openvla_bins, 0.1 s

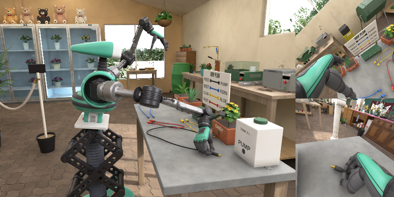R 302 271 987, 31 95 -9, -65 14 -75, 0, tips 18 35 106, 19 55 108, 6 44 74, -10 40 66, -21 39 60. L 81 -360 1500, 2 98 21, -99 5 -14, 96, tips 15 12 123, 21 -106 124, 4 -106 125, -13 -107 122, -28 -104 102. Base. Camera 1324, -2 -98 -21

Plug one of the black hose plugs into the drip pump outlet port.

128 128 128 128 128 128 0 129 131 127 129 126 126 128 128 128 128 128 128 128 128 128 128 128 128 128 128 128 255 128 128 128 128 128 128 128 128 128 128 128 128 128 128 128 128 128 128
